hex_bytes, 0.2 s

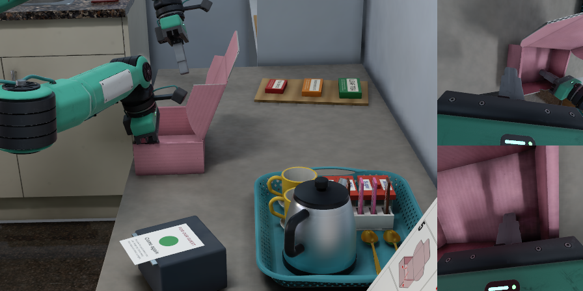R -151 643 1398, 22 97 14, 3 13 -99, 0. L -100 517 1628, 21 86 -46, -8 -45 -89, 0. Base. Camera 1460, -1 41 91, 100 3 0

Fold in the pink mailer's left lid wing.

7F780682D800800800FFF8D37BF80370D6A8747FFF800800800
